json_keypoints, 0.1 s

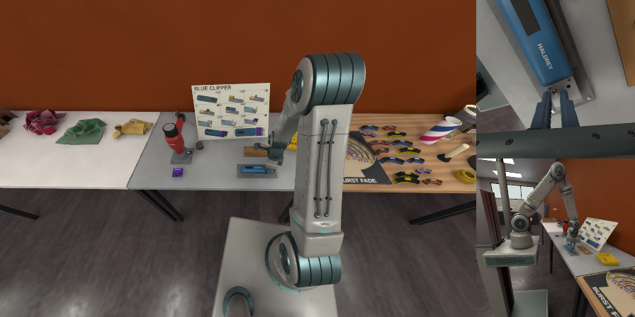R 450 71 40, 0 0 -100, 98 -19 0, 12. Base. Camera -4 161 730, 58 10 -81, 16 -99 0
{"arm": {"points": [450.1, 70.8, 159.9, 434.7, 73.5, 39.8, 465.8, 67.6, 39.9]}, "base": [0.0, 0.0, 0.000]}

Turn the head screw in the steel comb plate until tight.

{"arm": {"points": [453.4, 71.2, 159.8, 434.4, 63.2, 39.7, 473.1, 78.7, 39.8]}}
